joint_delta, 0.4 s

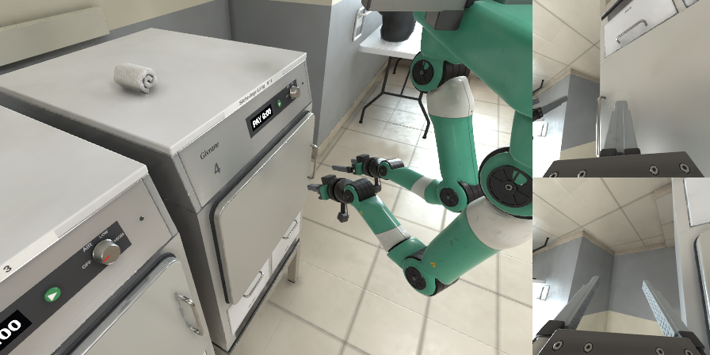R joints 60 -41 119 6 -18 -7, 135 -419 736, 46 -73 -51, 85 53 0, 79. L joints -57 4 102 0 -51 0, 268 -214 789, 45 -69 -57, 84 55 0, 0. Torso joints 198. Base. Camera 326 564 1465, 9 -77 -64, -99 -11 -2

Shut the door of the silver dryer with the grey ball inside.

R500501500500500500500 L482354649497509501562 B500500500
